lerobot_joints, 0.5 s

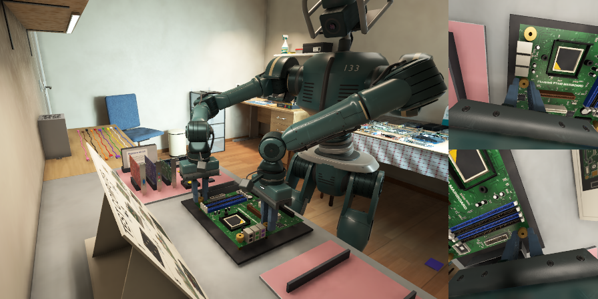R joints 65 39 -76 85 -109 86 -20, 508 -211 55, 0 1 -100, 90 -43 -1, 19. L joints 95 7 -123 77 -76 61 42, 486 22 56, -1 0 -100, -40 -92 0, 19. Torso joints 417. Base. Camera 1000 319 443, -71 -63 -31, -66 75 1
{"right_j1.pos": 65.0, "right_j2.pos": 38.7, "right_j3.pos": -75.8, "right_j4.pos": 84.9, "right_j5.pos": -108.6, "right_j6.pos": 86.4, "right_j7.pos": -20.3, "right_grip.pos": 17, "left_j1.pos": 95.2, "left_j2.pos": 7.2, "left_j3.pos": -122.8, "left_j4.pos": 77.5, "left_j5.pos": -76.3, "left_j6.pos": 60.5, "left_j7.pos": 41.7, "left_grip.pos": 17, "t1.pos": 416.9, "forward.pos": 0.0, "left.pos": 0.0, "turn_left.pos": 0.0}

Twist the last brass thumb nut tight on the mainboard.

{"right_j1.pos": 60.8, "right_j2.pos": 37.3, "right_j3.pos": -69.4, "right_j4.pos": 85.7, "right_j5.pos": -112.8, "right_j6.pos": 90.0, "right_j7.pos": 48.2, "right_grip.pos": 11, "left_j1.pos": 94.7, "left_j2.pos": 7.6, "left_j3.pos": -121.8, "left_j4.pos": 77.3, "left_j5.pos": -76.8, "left_j6.pos": 61.4, "left_j7.pos": 35.0, "left_grip.pos": 31, "t1.pos": 416.8, "forward.pos": 0.0, "left.pos": 0.0, "turn_left.pos": 0.0}
